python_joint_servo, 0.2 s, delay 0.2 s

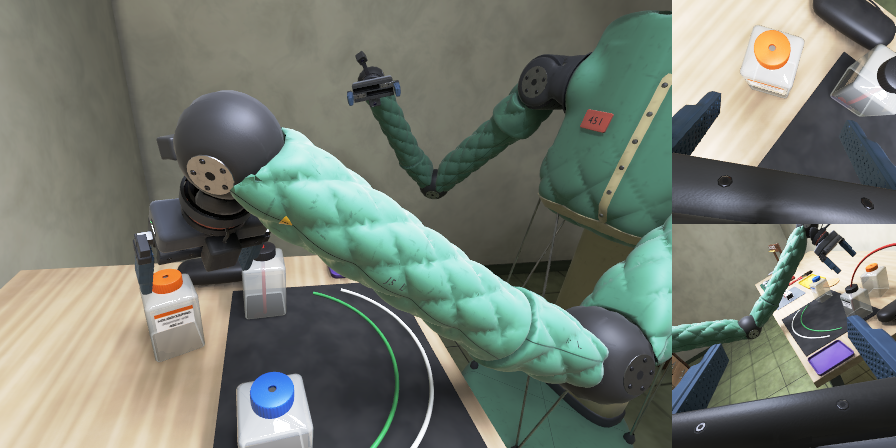R joints 1 40 31 132 -65 72 -18, 535 -377 320, 41 91 -10, 87 -42 -24, 110. L joints 55 8 -17 74 47 -102 131, 993 85 166, 19 -48 -85, -96 -26 -7, 110. Torso joints 624. Camera 982 494 420, -34 -83 -43, -93 36 5
right.servo_j([0.023, 0.694, 0.544, 2.309, -1.137, 1.263, -0.320])
right.gripper.move(0.110)
left.servo_j([0.958, 0.132, -0.301, 1.293, 0.817, -1.784, 2.291])
left.gripper.move(0.110)
torso.move(0.624)

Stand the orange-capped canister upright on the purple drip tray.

right.servo_j([0.022, 0.694, 0.545, 2.311, -1.137, 1.262, -0.318])
left.servo_j([1.078, 0.065, -0.371, 1.028, 0.788, -1.784, 2.214])
